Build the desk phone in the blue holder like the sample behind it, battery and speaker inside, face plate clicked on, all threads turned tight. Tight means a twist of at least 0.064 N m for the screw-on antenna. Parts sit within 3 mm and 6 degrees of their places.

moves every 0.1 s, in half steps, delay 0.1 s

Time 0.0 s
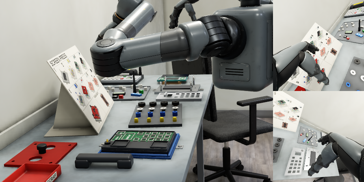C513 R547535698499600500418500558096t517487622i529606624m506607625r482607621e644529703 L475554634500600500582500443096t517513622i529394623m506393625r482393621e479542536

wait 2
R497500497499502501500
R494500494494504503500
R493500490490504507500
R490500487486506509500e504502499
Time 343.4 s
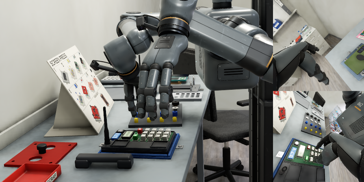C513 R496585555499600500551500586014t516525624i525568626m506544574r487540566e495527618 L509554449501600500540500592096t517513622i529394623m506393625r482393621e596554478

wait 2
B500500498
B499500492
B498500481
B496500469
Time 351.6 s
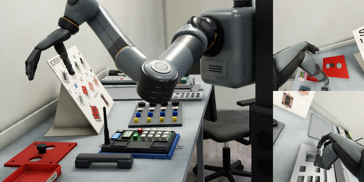C513 R523602701500600499414500552009t518529607i526564609m506544575r487540567e624516713 L434554555500600499596500526096t517513622i529394623m506393625r482393621e511554505

hold
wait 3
R501498501
hold
hold
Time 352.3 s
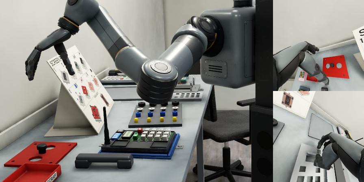C513 R523602701500600500414500551009t518529607i526564609m506544575r487540567e624516713 L434554555500600499596500526096t517513622i529394623m506393625r482393621e511554505

hold
R499520499
R499538499
R499540499
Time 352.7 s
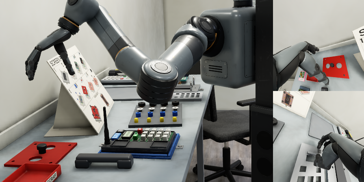C513 R523605701500600500414500551009t518529607i526564609m506544575r487540567e623517713 L434554555500600499596500526096t517513622i529394623m506393625r482393621e511554505

R499530499500498500500
R500518500
hold
hold
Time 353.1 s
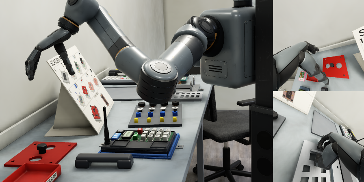C513 R523611701500600500414501551009t518529607i526564609m506544575r487540567e622521714 L434554555500600499596500526096t517513622i529394623m506393625r482393621e511554505

hold
R500500500
R500504500
R500506500
R500506500
R500508500
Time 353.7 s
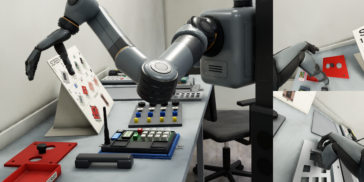C513 R523611701500600500414500551009t518529607i526564609m506544575r487540567e622522714 L434554555500600499596500526096t517513622i529394623m506393625r482393621e511554505

R500500500
hold
hold
hold
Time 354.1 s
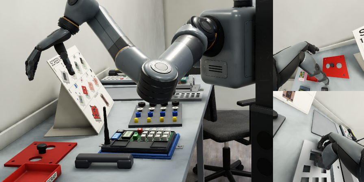C513 R523611701500600500414500551009t518529607i526564609m506544575r487540567e622522714 L434554555500600499596500526096t517513622i529394623m506393625r482393621e511554505

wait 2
Rt500501500i500498500
R500500500503500500500t500504500i500495500
hold
Ri500495500
Rt500502500i500495500
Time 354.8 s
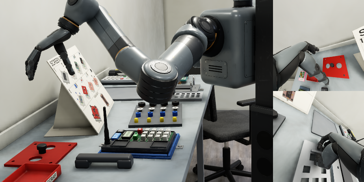C513 R523611701500600501414500551004t518531607i525560609m506544575r487540567e622522714 L434554555500600499596500526096t517513622i529394623m506393625r482393621e511554505

Rt500502500i500495500
Rt500503500i500495500
Rt500503500i500495500
Rt500500499i500499499
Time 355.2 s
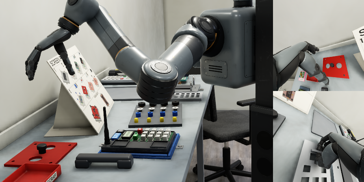C513 R523611701500600501414500551000t518533608i525555609m506544575r487540567e622522714 L434554555500600499596500526096t517513622i529394623m506393625r482393621e511554505

Rt500502498i500498498m500500499r500500499
Rt501505497i500496496m500500497r500500497
hold
Rt501506498i500494497m500500497r500500497
